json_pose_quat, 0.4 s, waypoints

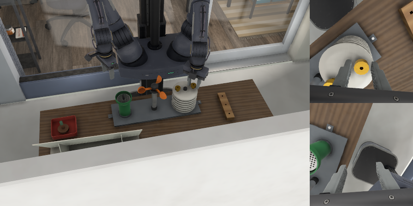R 304 -289 172, 0 0 -100, -87 -49 0, 55. L 415 120 139, 0 0 -100, 63 78 0, 37. Base. Camera 1418 -252 1262, -63 11 -77, 16 99 1
{"right": {"position": [0.304, -0.289, 0.172], "rotation": [0.001, 0.864, -0.503, -0.001], "gripper": 0.055}, "left": {"position": [0.415, 0.120, 0.139], "rotation": [0.002, 0.333, 0.943, -0.001], "gripper": 0.037}, "base": [0.000, 0.000, 0.000]}

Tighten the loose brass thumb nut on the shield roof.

{"right": {"position": [0.304, -0.290, 0.172]}, "left": {"rotation": [0.003, 0.117, 0.993, -0.001], "gripper": 0.018}}
